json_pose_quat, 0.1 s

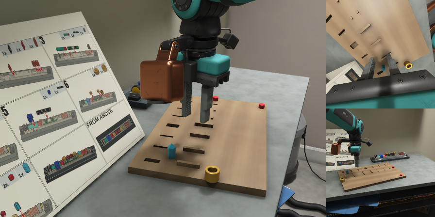R 549 -104 88, 0 -1 -100, -100 0 0, 33. Camera 218 395 358, 58 -71 -40, -77 -64 1
{"arm": {"position": [0.549, -0.104, 0.088], "rotation": [0.003, 0.708, -0.706, 0.005], "gripper": 0.033}}

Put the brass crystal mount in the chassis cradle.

{"arm": {"position": [0.481, -0.048, 0.076], "rotation": [0.000, 0.724, -0.690, 0.001]}}
